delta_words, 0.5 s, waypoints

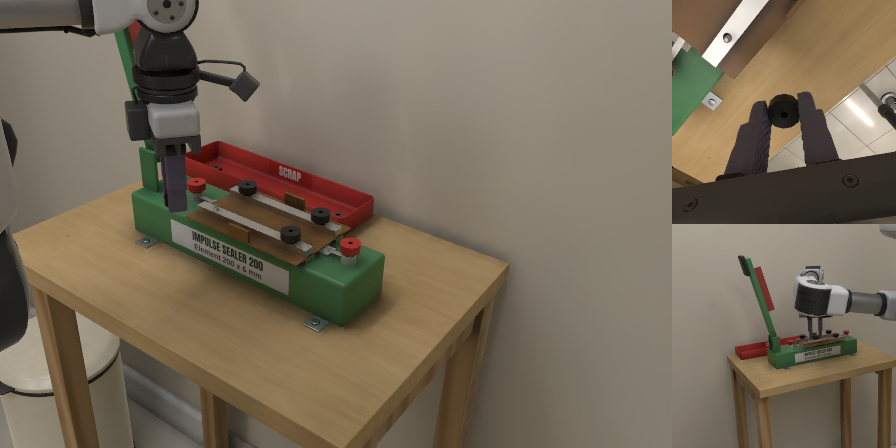R -171 362 692, -1 100 -1, 37 0 -93, 23. Base. Camera 487, 2 49 87, 100 -5 0

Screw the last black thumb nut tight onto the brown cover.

R right 31 down 2 away 37 ccw 21 close 23 B500500500
